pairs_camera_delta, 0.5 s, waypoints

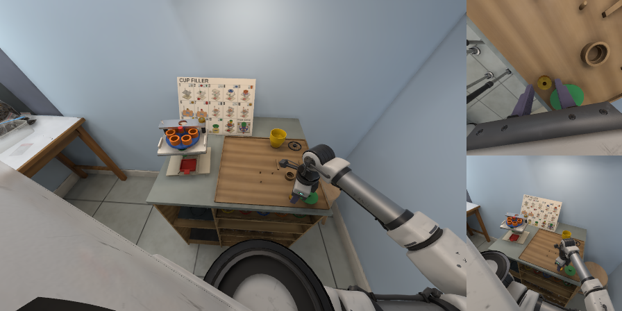R 242 156 611, 0 67 74, 45 -66 60, 42. Base. Camera 1399, 0 -67 -74

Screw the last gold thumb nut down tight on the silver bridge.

position x=+0 y=+11 z=+15 rotation rx=-0.4 ry=+0.3 rz=-0.3
